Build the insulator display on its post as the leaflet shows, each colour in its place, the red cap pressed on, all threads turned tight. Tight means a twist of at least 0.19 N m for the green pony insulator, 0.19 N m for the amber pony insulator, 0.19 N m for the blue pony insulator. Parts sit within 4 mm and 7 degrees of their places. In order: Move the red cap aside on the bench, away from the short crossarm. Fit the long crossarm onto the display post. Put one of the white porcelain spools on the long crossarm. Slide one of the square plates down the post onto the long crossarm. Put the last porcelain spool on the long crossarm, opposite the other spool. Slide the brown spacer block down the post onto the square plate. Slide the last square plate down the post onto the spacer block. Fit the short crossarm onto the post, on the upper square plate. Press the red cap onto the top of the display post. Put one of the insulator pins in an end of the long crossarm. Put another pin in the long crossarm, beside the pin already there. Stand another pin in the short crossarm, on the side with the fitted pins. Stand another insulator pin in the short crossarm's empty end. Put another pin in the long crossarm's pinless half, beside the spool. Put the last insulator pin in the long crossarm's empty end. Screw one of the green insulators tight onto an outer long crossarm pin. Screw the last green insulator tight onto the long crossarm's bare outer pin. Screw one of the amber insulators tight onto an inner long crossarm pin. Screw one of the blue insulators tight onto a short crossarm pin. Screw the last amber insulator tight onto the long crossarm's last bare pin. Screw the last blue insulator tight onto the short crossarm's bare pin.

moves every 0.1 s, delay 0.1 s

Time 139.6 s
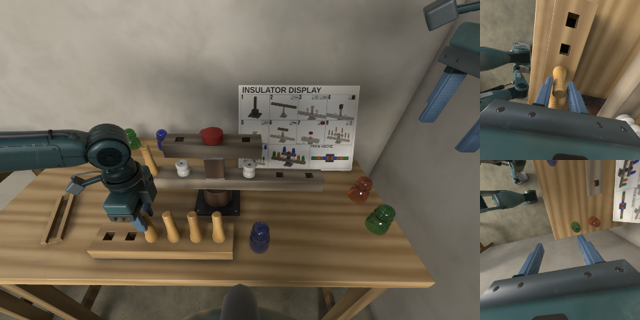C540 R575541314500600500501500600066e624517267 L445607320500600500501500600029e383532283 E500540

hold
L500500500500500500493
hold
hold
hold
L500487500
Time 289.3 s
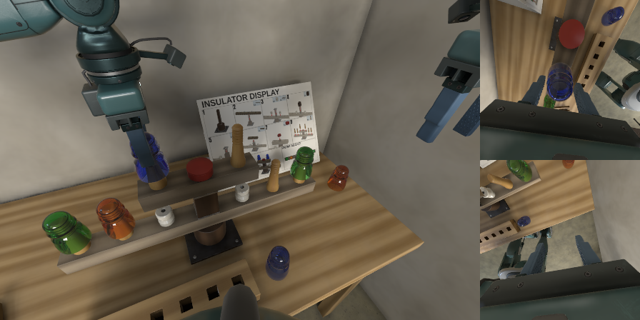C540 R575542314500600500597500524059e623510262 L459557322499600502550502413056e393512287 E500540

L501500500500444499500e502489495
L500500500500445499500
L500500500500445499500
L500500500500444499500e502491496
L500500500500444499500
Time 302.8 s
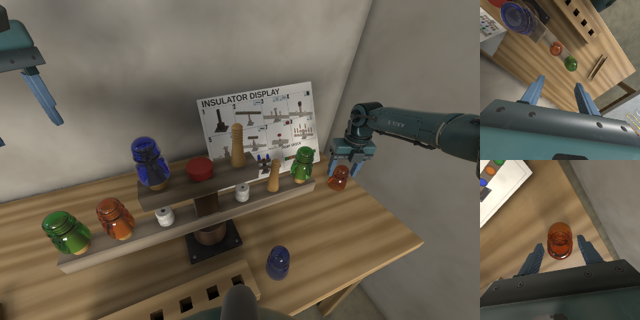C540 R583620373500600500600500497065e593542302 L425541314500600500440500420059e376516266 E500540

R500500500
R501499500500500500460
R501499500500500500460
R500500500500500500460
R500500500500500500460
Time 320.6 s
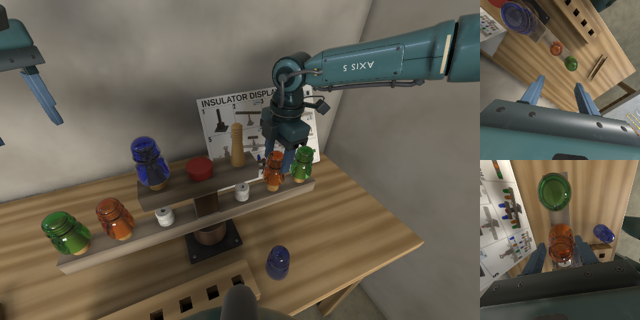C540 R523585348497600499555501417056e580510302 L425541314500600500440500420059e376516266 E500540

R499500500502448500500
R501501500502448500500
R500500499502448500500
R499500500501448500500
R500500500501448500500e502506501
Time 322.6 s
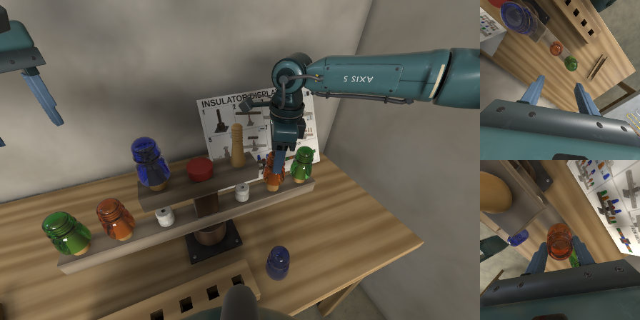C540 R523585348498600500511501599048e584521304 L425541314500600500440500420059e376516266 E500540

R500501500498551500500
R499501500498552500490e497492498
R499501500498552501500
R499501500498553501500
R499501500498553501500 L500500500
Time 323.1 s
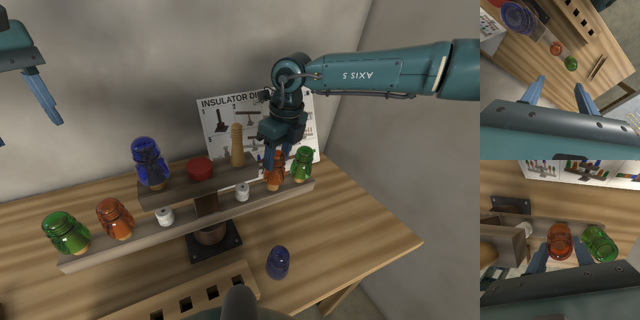C540 R523585348498600500582502557047e583517304 L425541314500600500440500420059e376516266 E500540

R499501500498553501500
R499501500498553502500e498491498
R499501500499552502500
R499502500499552502500
R499502501499553502500
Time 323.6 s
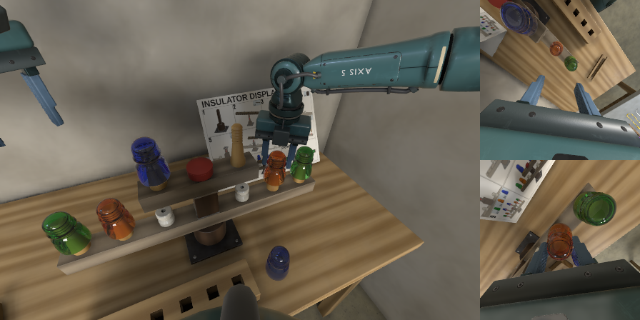C540 R523585348499600499595501467047e581513303 L425541314500600500440500420059e376516266 E500540

R500502501499553502500
R500501502499553501500
R500501502499553501500e494489497
R500501502500553500500
R500501502500552500500
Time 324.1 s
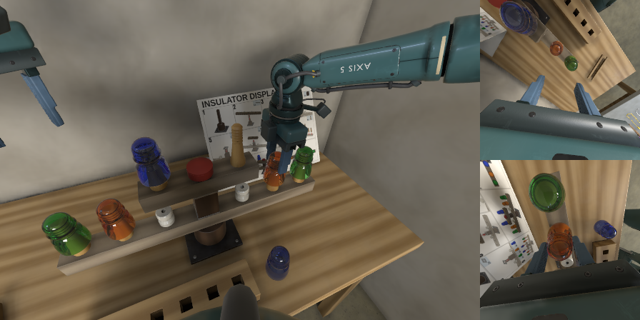C540 R523586348498600498529499404047e578509302 L425541314500600500440500420059e376516266 E500540

R501501501500549500500
R501501501500532500500
R501501501501513500500
hold
hold
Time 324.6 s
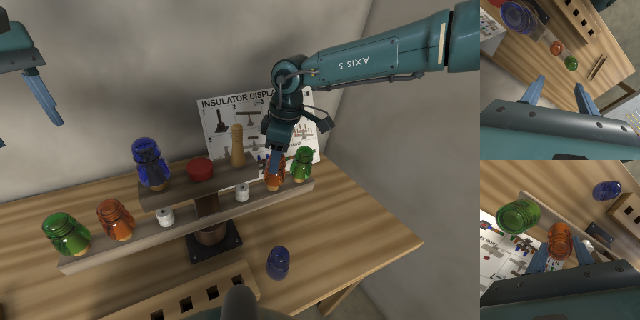C540 R523586348497600499465498406047e576505301 L425541314500600500440500420059e376516266 E500540

R501501501501493500510
R501501501501485500509
R501501501501470500500
R500500500502456500500
R499500500502449500500
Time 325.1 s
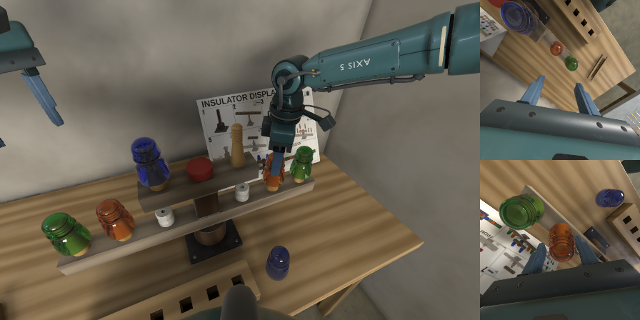C540 R523586348497600499485498401056e577506301 L425541314500600500440500420059e376516266 E500540

R500500500502448500500
R500500500502448500500
R500500500502448500500
R500500500502448500500e503507502
R500500500501448500500
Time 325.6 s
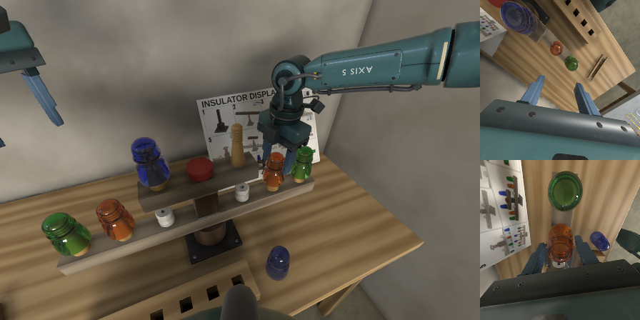C540 R523586348497600499570502429056e581512302 L425541314500600500440500420059e376516266 E500540

R500500500501447500500
R500500500502448500500
R500500500502448500500
R499500500502448500500
R500500500502448500500
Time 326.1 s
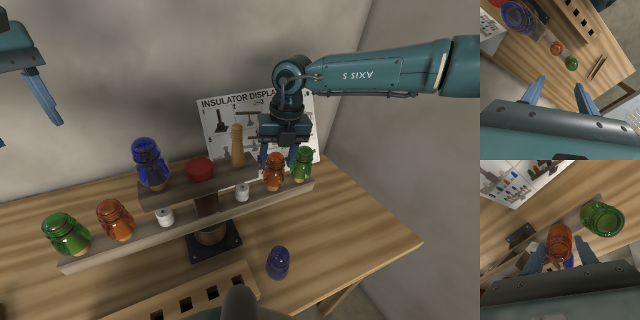C540 R523586348497600499599503514056e582516303 L425541314500600500440500420059e376516266 E500540

R500500500502448500500e502505501
R500500500501448500500
R500501500501448500500
R500501500502448500500
R500500500502451500500
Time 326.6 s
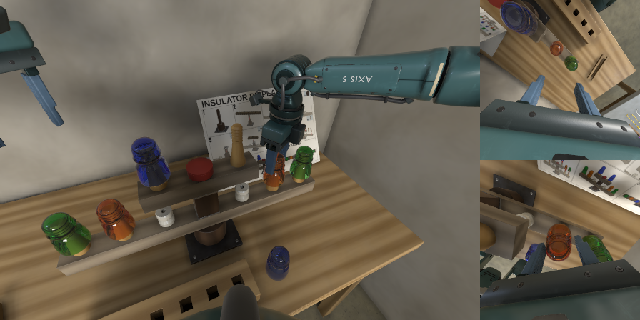C540 R523586348497600499548502587056e584520304 L425541314500600500440500420059e376516266 E500540

R500500500501468500500
hold
R500500500500498500500
hold
R500500500500501500484
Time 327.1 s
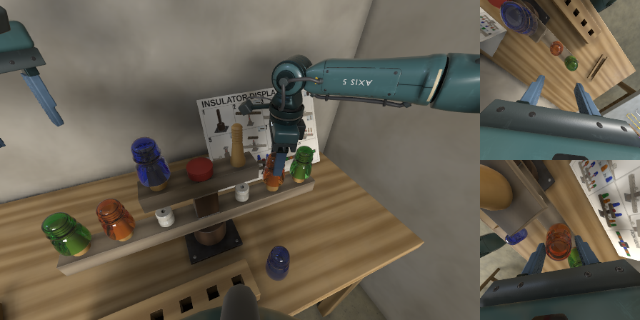C540 R523586348497600499503501600056e584522304 L425541314500600500440500420059e376516266 E500540

R500500500500505500500
R500500500500511500500
R500500500499527500500e498494499
R500500500498542500500
R500500500498551500500
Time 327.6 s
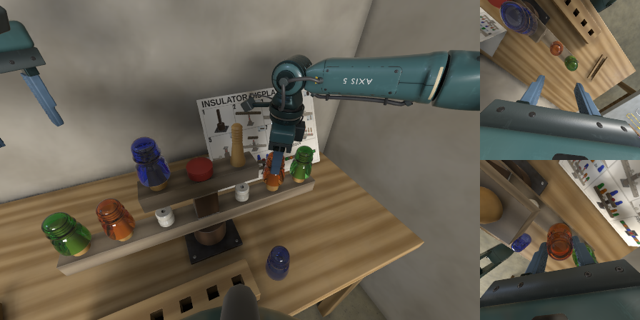C540 R523586348497600499530501595047e584521304 L425541314500600500440500420059e376516266 E500540

R500500500498553500490
R499500500498553500500e497491498
R499501500498552500500
R499501500499552501500
R499501500499553502500
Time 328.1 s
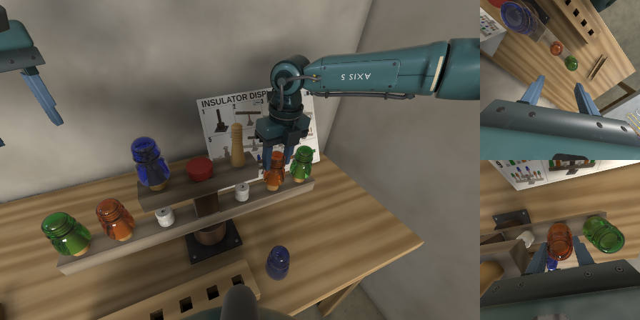C540 R523586348499600499594501533047e582517304 L425541314500600500440500420059e376516266 E500540

R499501500499553502500
R499501500498553501500e497492498
R500501501499553501500
R500501501499553501500
R500501501500553501500
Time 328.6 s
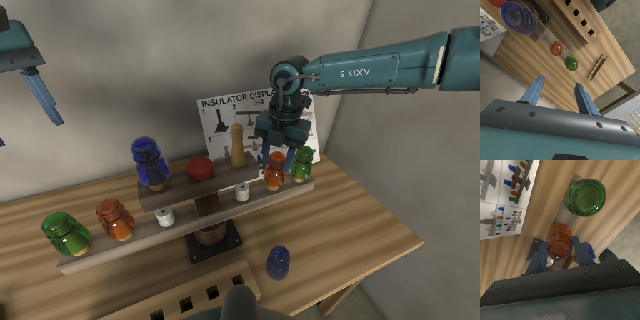C540 R523586348498600499582501443047e580513303 L425541314500600500440500420059e376516266 E500540

R500501501500553501500e496489497
R501501501499553500500
R501501501499553500500
R501501501499553500500
R501501501499549500500
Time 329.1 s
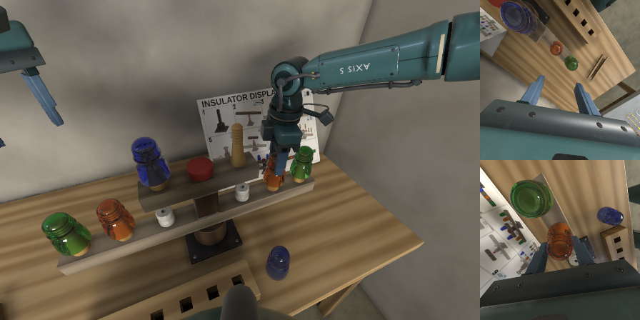C540 R523587348497600499502499400047e578508302 L425541314500600500440500420059e376516266 E500540

R501500501500531500500
R501500500500513499500
hold
hold
R501500500501493500510
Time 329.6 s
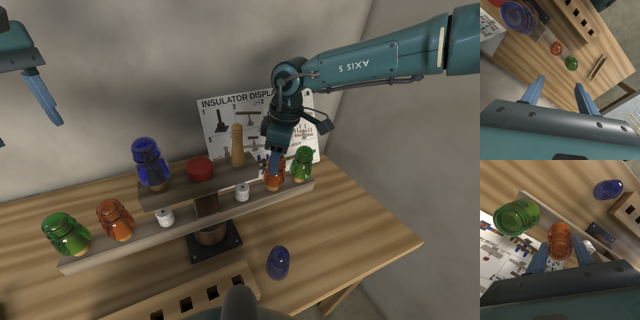C540 R523587348497600499465498406047e576506301 L425541314500600500440500420059e376516266 E500540

R501500500501484500500
R500500500501468500500
R500500500501454499500
R500500500502446500500e504507502
R500500500502444500500
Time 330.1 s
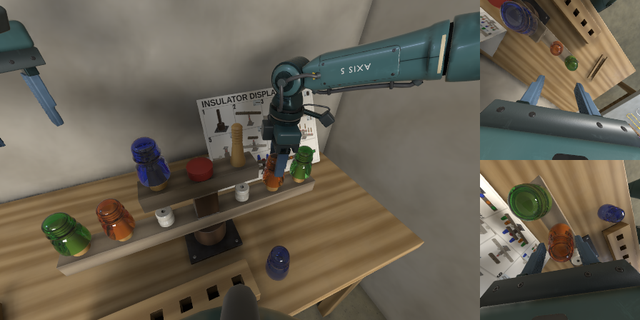C540 R523587348497600499515499401057e578508302 L425541314500600500440500420059e376516266 E500540

R499500500502444500500
R499500500502445500500
R500501500502445500500
R500500500502444500500
R500500500501444500500
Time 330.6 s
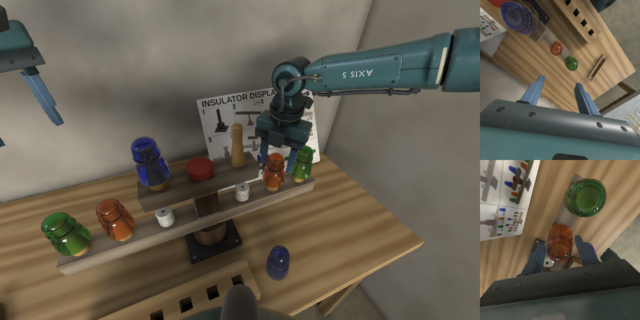C540 R523587348497600500591502459057e581513303 L425541314500600500440500420059e376516266 E500540

R500500500501445500500
R500501500502445500500
R500500500502444500500e502505501
R500500500502444500500
R499500500502448500500
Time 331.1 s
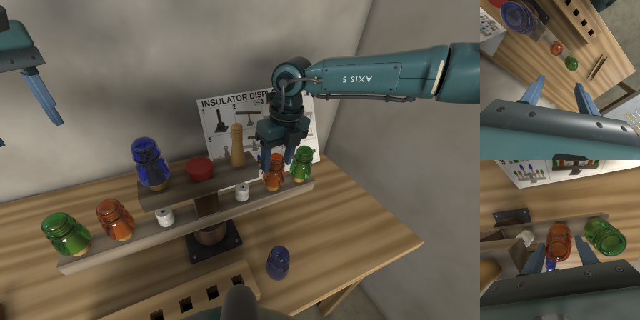C540 R523587348497600499584503554057e583518304 L425541314500600500440500420059e376516266 E500540

R500501500501467500500
R500500500500487500500
hold
hold
R500500500500505500483
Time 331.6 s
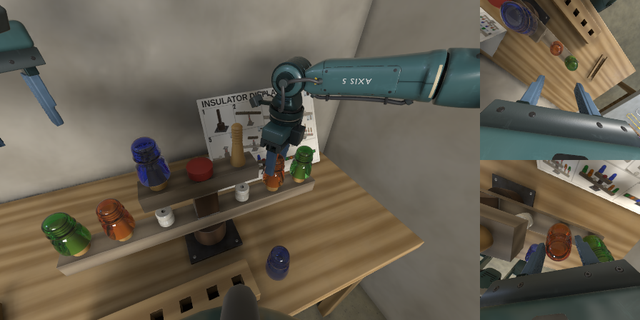C540 R523587348497600499557502582057e584520304 L425541314500600500440500420059e376516266 E500540

R500500500500512500500
R500500500499528500500
R500501500499543500500
R500501500498552500500e497491498
R500501500498554500500
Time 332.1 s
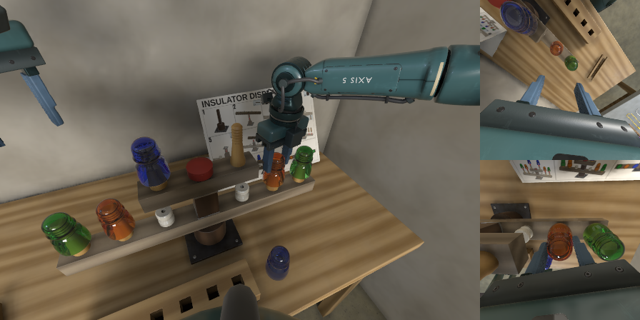C540 R523587348497600500587502548048e583519304 L425541314500600500440500420059e376516266 E500540

R500501500498554500490
R500501500498554501500
R500501500498554501500
R500501500499553501500
R500501500499545501500e497491498
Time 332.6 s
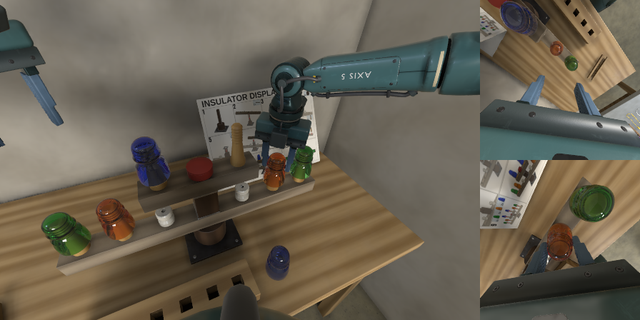C540 R523587348498600499590501456047e581514303 L425541314500600500440500420059e376516266 E500540

R500500500499534501500
R500500501500520501500
hold
hold
R501501500500501500500
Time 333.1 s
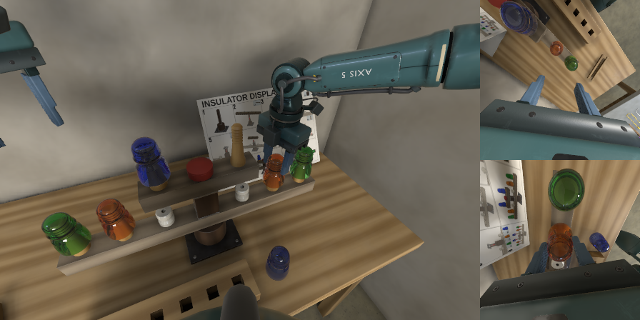C540 R523587348497600499565502424047e580512302 L425541314500600500440500420059e376516266 E500540

R501501500500502500500
R501501501500505500500
R501501501499507500500
R501501501499509499500
R500501500500508499500
R500501500500505500500
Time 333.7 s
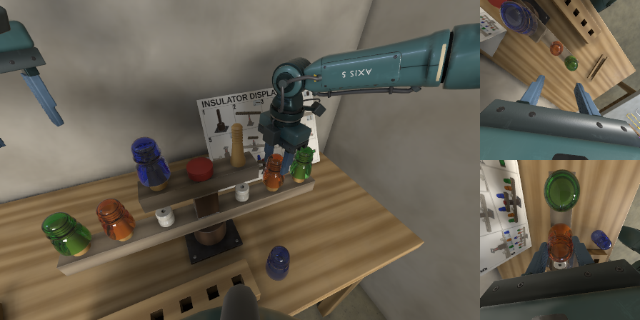C540 R523587348497600499558501419046e580512302 L425541314500600500440500420059e376516266 E500540

R500501500500502500500
hold
hold
R500501500500501500514
hold
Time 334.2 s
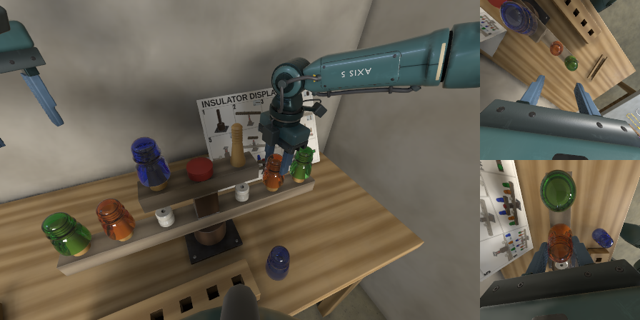C540 R523587348497600499555501417045e580511302 L425541314500600500440500420059e376516266 E500540

hold
hold
R500491500
R500476500
R500464493500493500500
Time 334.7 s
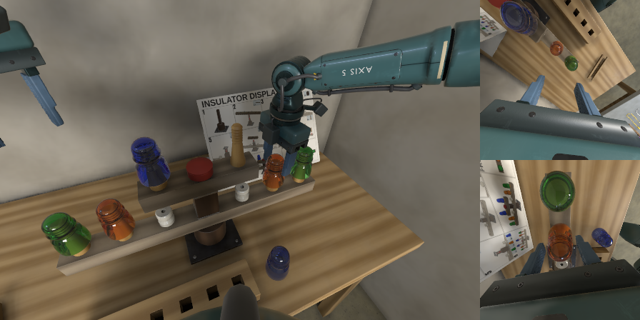C540 R523585348497600499554501416059e580511302 L425541314500600500440500420059e376516266 E500540

R500459480500480500500
R500464467501468499504
R500475458501459499500
R500487457501458499500
R500495463500463500500e515497490
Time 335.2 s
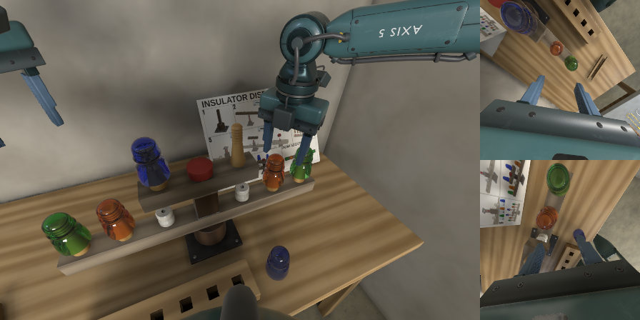C540 R523568333498600500587501452063e586503296 L425541314500600500440500420059e376516266 E500540

R500503467500466500500
R500512468500463500500
R501523469500458499500
R501532472500455499500
R500540475500453500500e505519507
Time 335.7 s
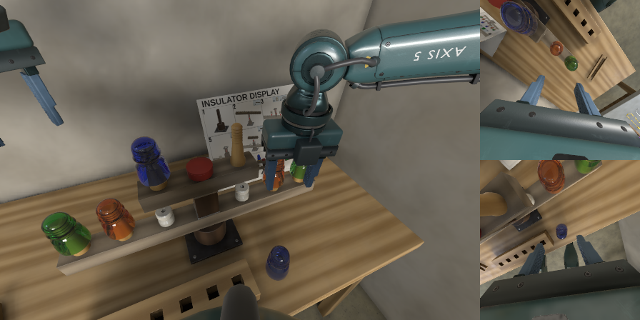C540 R523574317499600500598501519063e593505293 L425541314500600500440500420059e376516266 E500540

R500544478500452500500
R500547479501452500500
R500548481501453500500
R500544485500463500500
R500537492500479499500
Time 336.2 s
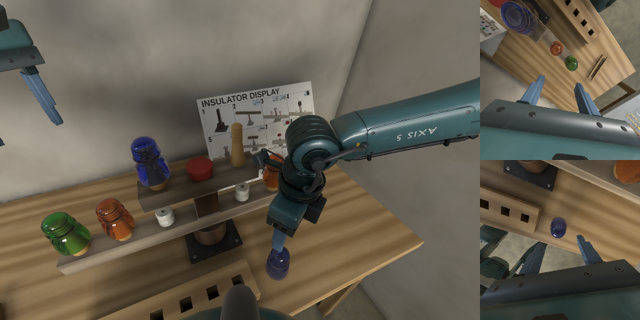C540 R523597306500600500551500586063e594517298 L425541314500600500440500420059e376516266 E500540

R500525497e496509506
R500511499500499500500
R501502500
hold
hold
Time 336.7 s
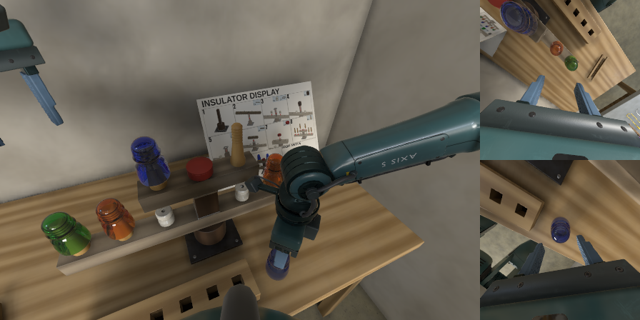C540 R524606304500600500541500591063e592522301 L425541314500600500440500420059e376516266 E500540

hold
R499510501
R498520502
R499527502
R500527501
R500523500
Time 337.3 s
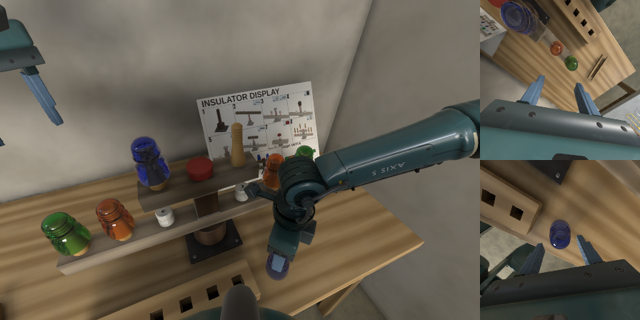C540 R523613305500600500541500591063e591526302 L425541314500600500440500420059e376516266 E500540

R500517500
R500509500
hold
hold
R500500500500500500460
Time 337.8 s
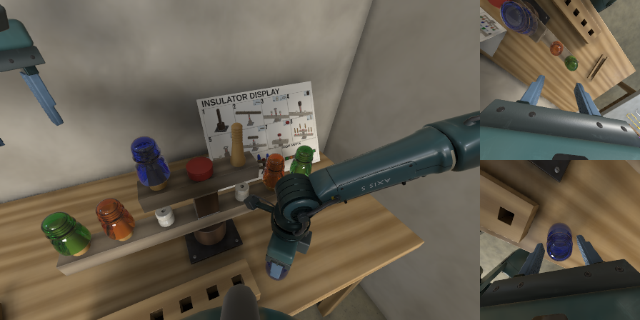C540 R523620305500600500541500591063e590531304 L425541314500600500440500420059e376516266 E500540

R500500500500500500460
R500500500500500500460
R500500500500500500460
R500500500500500500490
R500500500500500500490
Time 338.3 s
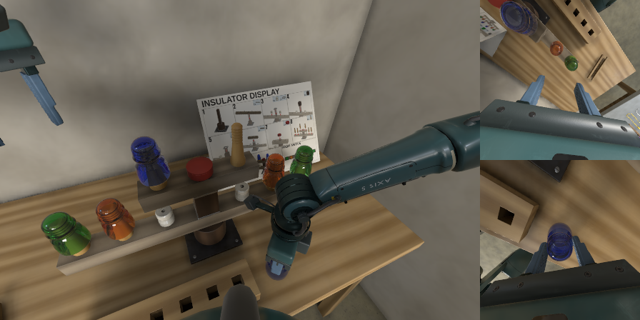C540 R523620305500600500541500591047e590531304 L425541314500600500440500420059e376516266 E500540

R500500500500500500490
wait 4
R500483500
R499465501500498500500e506478494
R496447505500491501500e505469491
R494437508500484500500e504466489
R493431511501480500500e503467488
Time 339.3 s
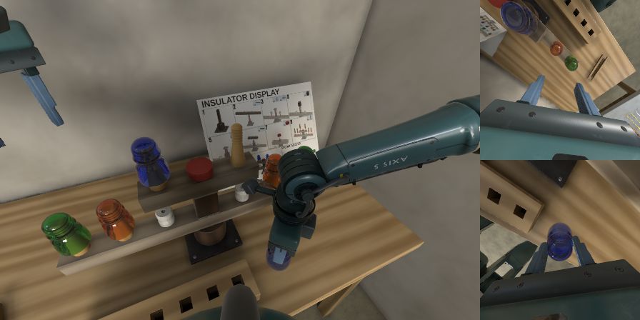C540 R522605306500600500534500594047e591524302 L425541314500600500440500420059e376516266 E500540

R492430512501478500500e500470489
R492431511500477500500e497473490
R492432511500477499500e494476492
R491431512500477499500e491477493
R491431512501477500500e488478494
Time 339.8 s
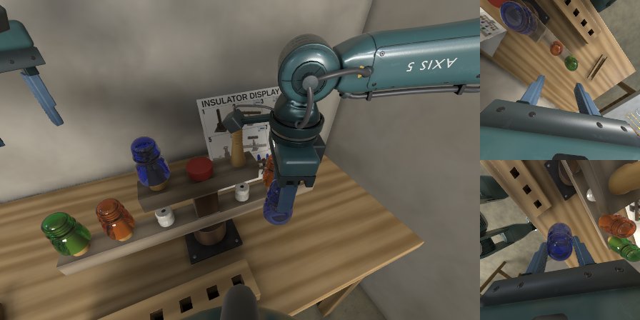C540 R518569312500600500495500600047e591509296 L425541314500600500440500420059e376516266 E500540

R490432514501476500500e484480496
R487434518501475499500e477481499
R481440526500474499500e466484504
R475450533500473500500e457488508
R469469542500474500500
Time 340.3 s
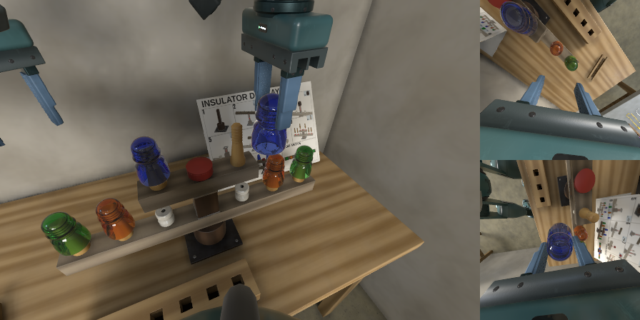C540 R511535322501600500452500588047e581498295 L425541314500600500440500420059e376516266 E500540

R467490546501478500500
R475511534501486500500
R488521518501494500500
R498516506501498500500
R500506502
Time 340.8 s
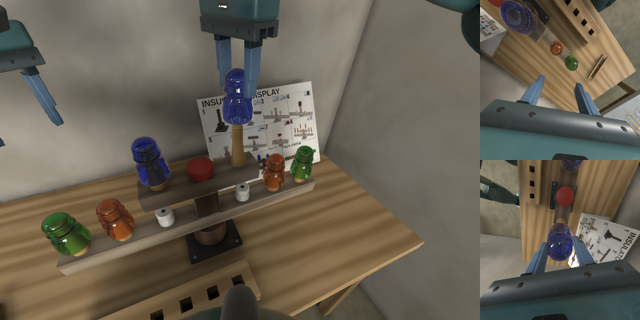C540 R500535337501600500430501571047e561501301 L425541314500600500440500420059e376516266 E500540

hold
R500500500
R500501500
R500507501
R499514502500500499500
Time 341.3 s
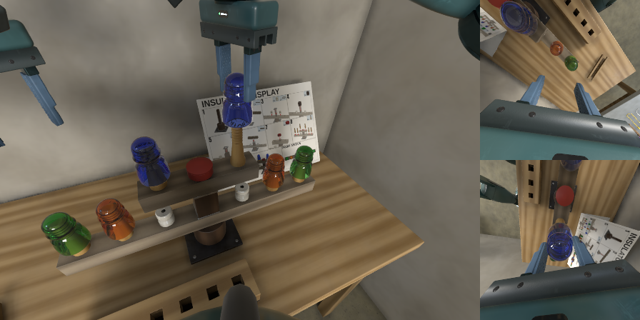C540 R499536337501600500430500571047e561502301 L425541314500600500440500420059e376516266 E500540

R500520501
R500523500
R501524500
R500523500
R500517499499500500500
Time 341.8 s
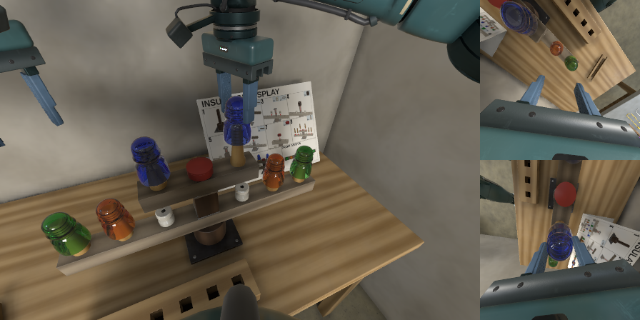C540 R499548338502600500430501571047e563506303 L425541314500600500440500420059e376516266 E500540

R500512499
hold
R500501500
hold
hold
R500500500501513500500
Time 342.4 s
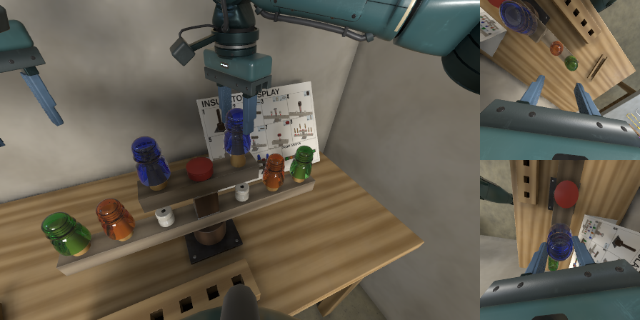C540 R499552338502600499430501571047e564509305 L425541314500600500440500420059e376516266 E500540

R501500500501527500500e500493497
R501499500501541500500
R500499500501549500500
R500500500501553500500
R500500500501554500500e499489494
